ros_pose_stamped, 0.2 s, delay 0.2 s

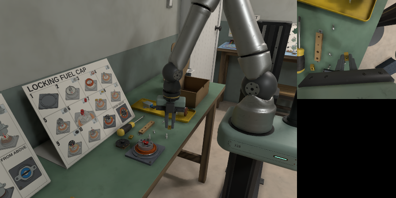R 146 -291 845, 0 0 -100, -34 94 0, 13. Base. Camera 915 37 1327, -80 -44 -40, -49 87 1
pose: {position: {x: 0.1461, y: -0.2908, z: 0.8447}, orientation: {x: 0.174, y: -0.985, z: 0.001, w: 0.000}}
gripper: {position: 0.0132}
base: {forward: 0.0000, left: 0.0000, turn_left: 0.000}

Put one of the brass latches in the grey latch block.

pose: {position: {x: 0.2297, y: -0.3055, z: 0.8717}, orientation: {x: 0.061, y: -0.998, z: -0.001, w: -0.002}}
gripper: {position: 0.0000}
base: {forward: 0.0001, left: 0.0000, turn_left: 0.000}
